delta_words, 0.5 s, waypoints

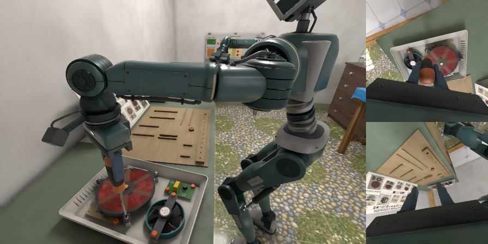R 176 253 1090, -41 70 -59, 83 1 -56, 46. L -153 283 309, -1 100 0, -70 -1 71, 29. Base. Camera 1275, 0 47 88, 100 1 0

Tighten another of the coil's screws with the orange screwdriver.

R right 0 L left 8 up 21 away 8 ccw 3 tipright 1 close 13 B500500500
